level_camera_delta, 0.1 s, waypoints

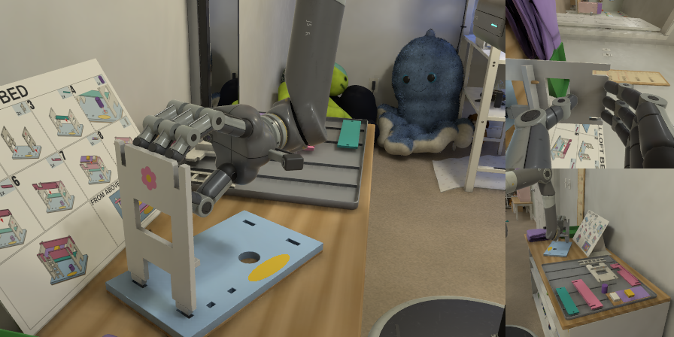R -103 236 553, -66 0 -75, 0 -100 0, 44, tips 0 -34 175, 30 33 178, 0 33 178, -30 33 178. Base. Camera 429, 0 39 92, 100 -1 0

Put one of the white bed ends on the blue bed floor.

R500510500500499500485t500523493i500488497m500488497r500488497 B500500500
